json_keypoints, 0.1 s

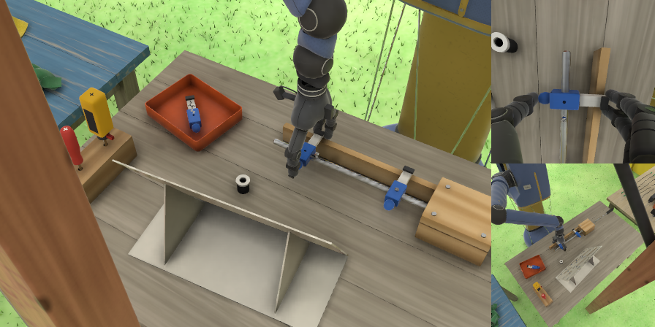R 699 -27 64, -3 0 -100, -99 -13 3, 116, tips 0 -73 177, 15 68 178, -15 64 178. Camera 1431 461 1043, -47 -44 -76, -65 76 -4
{"arm": {"points": [702.5, -27.0, 184.1, 766.7, -17.8, 62.5, 632.2, -36.0, 65.9], "thumb": [0.0, -72.6, 176.8], "index": [15.2, 67.5, 177.6], "middle": [-15.2, 63.8, 178.0]}}

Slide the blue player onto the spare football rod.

{"arm": {"points": [702.3, -27.5, 183.9, 769.6, -17.9, 62.2, 629.3, -36.8, 65.6], "thumb": [0.0, -76.1, 176.8], "index": [15.2, 71.0, 177.7], "middle": [-15.2, 67.4, 178.0]}}
